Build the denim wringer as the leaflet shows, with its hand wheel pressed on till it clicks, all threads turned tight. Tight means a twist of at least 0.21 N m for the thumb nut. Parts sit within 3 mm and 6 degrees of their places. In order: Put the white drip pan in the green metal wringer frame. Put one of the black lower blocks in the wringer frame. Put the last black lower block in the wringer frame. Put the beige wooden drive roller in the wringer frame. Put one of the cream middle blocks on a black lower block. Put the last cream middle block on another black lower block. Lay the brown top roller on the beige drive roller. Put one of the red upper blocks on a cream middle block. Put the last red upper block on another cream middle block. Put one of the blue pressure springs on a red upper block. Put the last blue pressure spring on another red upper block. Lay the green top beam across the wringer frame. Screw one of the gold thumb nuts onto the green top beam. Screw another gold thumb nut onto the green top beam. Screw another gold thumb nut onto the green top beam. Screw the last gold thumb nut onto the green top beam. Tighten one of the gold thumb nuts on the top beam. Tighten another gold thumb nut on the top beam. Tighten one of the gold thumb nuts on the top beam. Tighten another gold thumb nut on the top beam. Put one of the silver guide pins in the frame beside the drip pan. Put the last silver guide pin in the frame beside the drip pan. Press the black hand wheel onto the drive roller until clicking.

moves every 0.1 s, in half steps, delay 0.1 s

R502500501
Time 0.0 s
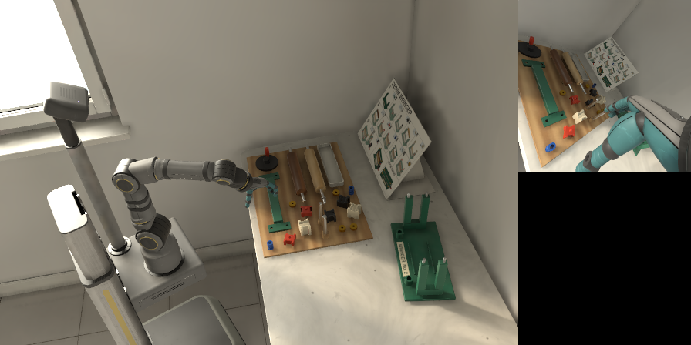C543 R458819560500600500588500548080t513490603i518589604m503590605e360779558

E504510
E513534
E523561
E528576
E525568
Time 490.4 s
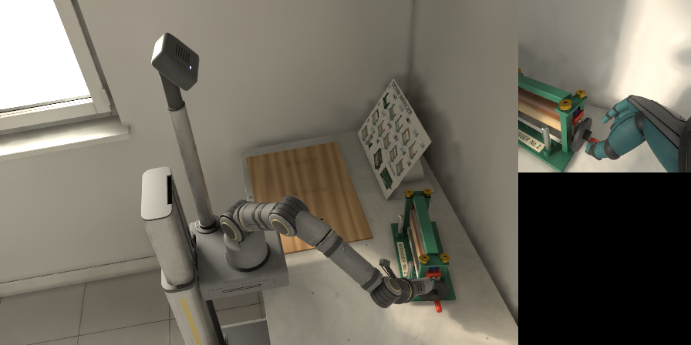C543 R569837477507581558600495495024t513514605i513565606m505536562e482769491

hold
hold
hold
hold
hold
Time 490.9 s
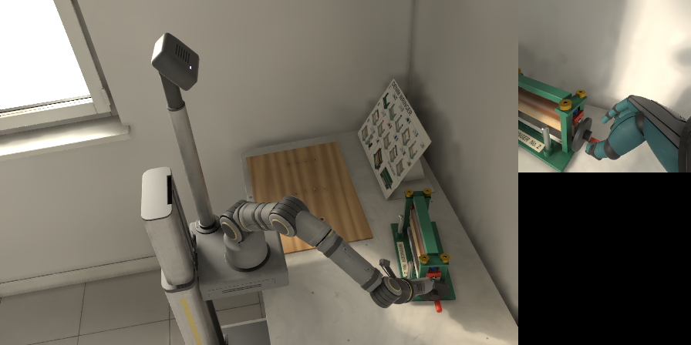C543 R569837477507581558600495495024t513514605i513565606m505536562e482769491

done
